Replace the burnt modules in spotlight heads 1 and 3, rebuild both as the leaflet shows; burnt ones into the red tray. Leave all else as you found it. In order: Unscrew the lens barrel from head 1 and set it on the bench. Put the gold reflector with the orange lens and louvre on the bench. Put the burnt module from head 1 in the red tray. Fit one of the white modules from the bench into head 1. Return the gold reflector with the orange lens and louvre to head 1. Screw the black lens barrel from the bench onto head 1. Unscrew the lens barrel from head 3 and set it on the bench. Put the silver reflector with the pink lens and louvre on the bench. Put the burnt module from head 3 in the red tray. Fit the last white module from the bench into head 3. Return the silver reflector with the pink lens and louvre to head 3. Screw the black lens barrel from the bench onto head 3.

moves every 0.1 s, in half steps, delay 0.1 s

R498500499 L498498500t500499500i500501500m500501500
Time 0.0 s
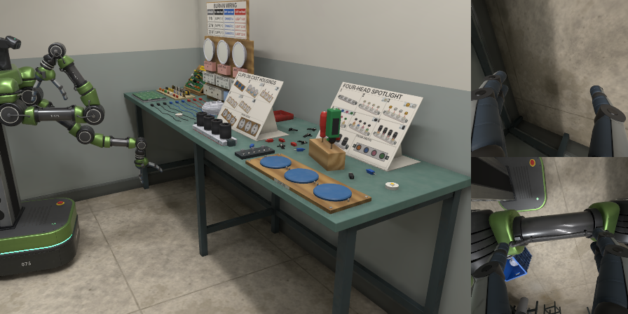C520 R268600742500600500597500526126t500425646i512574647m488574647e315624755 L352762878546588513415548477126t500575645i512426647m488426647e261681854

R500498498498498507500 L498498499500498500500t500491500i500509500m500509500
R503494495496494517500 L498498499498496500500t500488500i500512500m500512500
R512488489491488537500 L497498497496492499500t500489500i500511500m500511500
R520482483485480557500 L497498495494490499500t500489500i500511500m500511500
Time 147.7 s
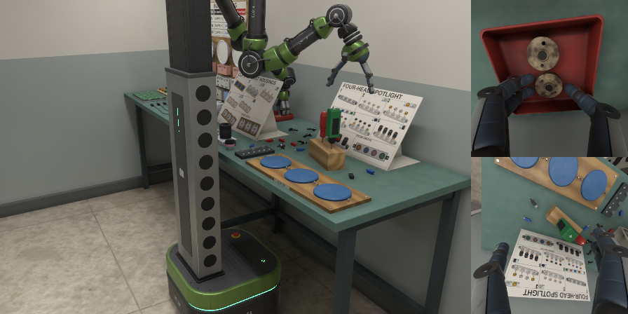C520 R598565600497599514417490555126t500425646i512574647m488574647e516550635 L562642809500600500469500595049t500534646i512467646m488468647e507538754

L498490499i500497500
L498466499t500502500
L493436498t500498500i500501500m500501500
L486404493t500493499i500506499m500506499
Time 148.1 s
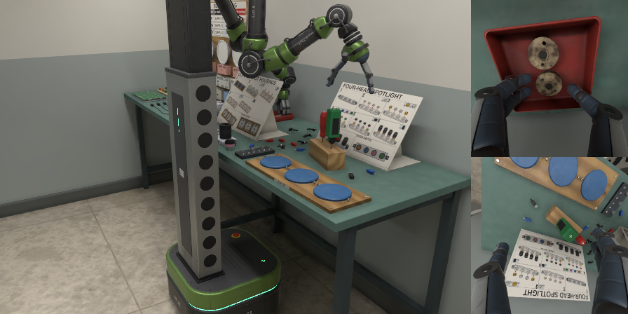C520 R598566600497599514417490555126t500425646i512574647m488574647e516550635 L562640809500600500469500595055t500537646i512464647m488465646e506539753

L471386484t500498500i500503500m500502500
L455376476t500496500i500503500m500503500
L441374467t500502501i500499501m500499501
L431374463t500501500
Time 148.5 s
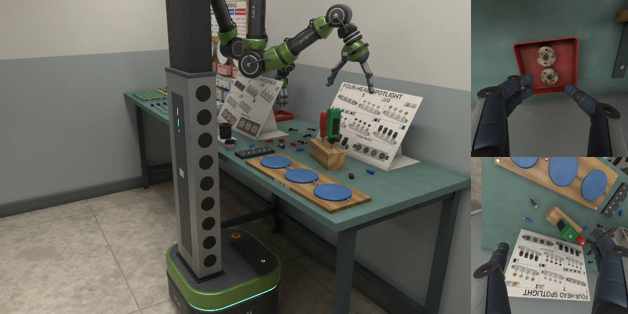C520 R598565600497599514417490555126t500425646i512574647m488574647e516550635 L559625808501600501469500595048t500533645i512468646m488468646e494545745

L429374462t500502500i500499500m500499500
L429374462
L429374462
L427374462498498500500
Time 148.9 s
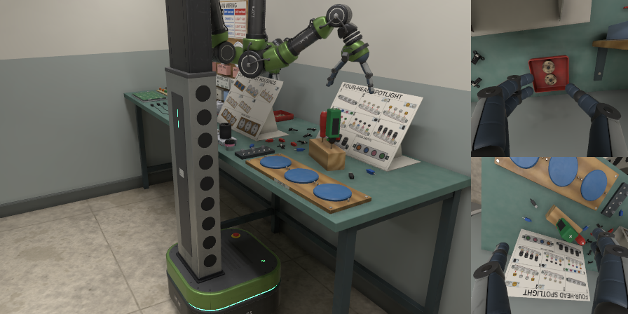C520 R598565600497599514417490555126t500425646i512574647m488574647e516550635 L547603801501600501469500595050t500534646i512467647m488467647e481549737

L427374462
L427374462
L427374462500498502500
L423376463
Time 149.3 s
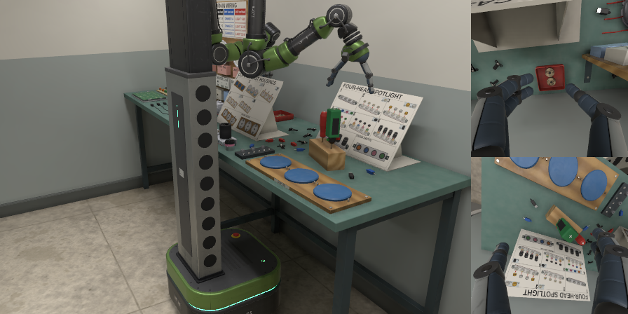C520 R598565600497599514417490555126t500425646i512574647m488574647e516550635 L536583795501600500468500595050t500534646i512467647m488467646e473550731

L411388472500492502500
L394410487499484502500
L380448506498476500500
L373492527498470500500
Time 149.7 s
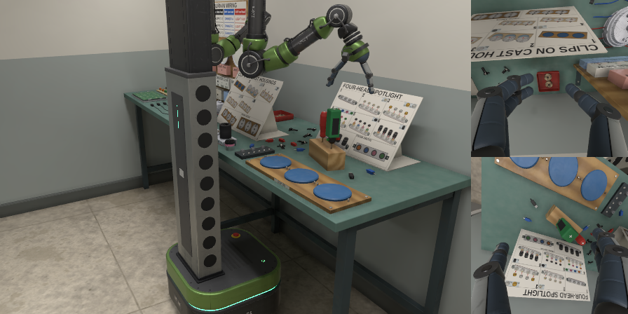C520 R598566600497599514417490555126t500425646i512574647m488574647e516550635 L524567791501600501465499594050t500534646i512467647m488467646e468550728

L373528543499464502500
L375550553500462502500
L376560559500460502500
L378566558500460502500
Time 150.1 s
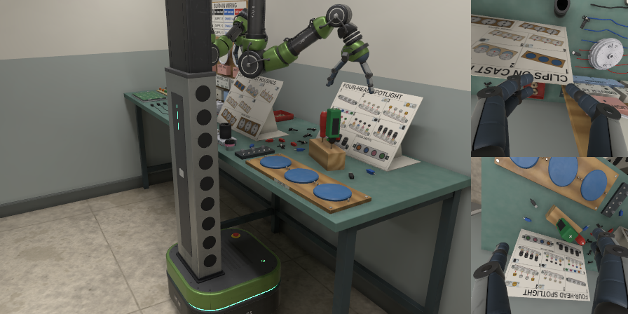C520 R597565600497599514417490555126t500425646i512574647m488574647e516550635 L502569798501600500446500584050t500534646i512467647m488467646e463550722

L378568558500460502500
L380570558500460502500
L378570558502460501500
L381568560502460501500
